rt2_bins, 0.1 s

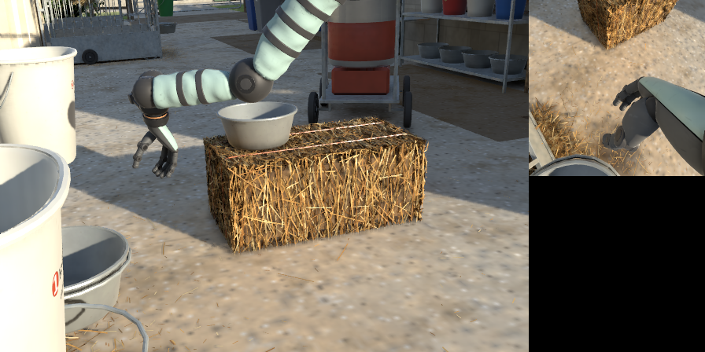R 569 -61 572, 44 32 -84, -37 -79 -49, 55, tips 15 12 124, 24 82 125, 5 82 125, -14 82 122, -35 82 110. Base. Camera -178 1177 1037, 30 -89 -34, -95 -30 -4

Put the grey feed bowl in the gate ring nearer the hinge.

0 128 128 128 128 128 128 107 128 128 128 128 128 128 128 128 128 128 128 128 128 128 128 129 120 127
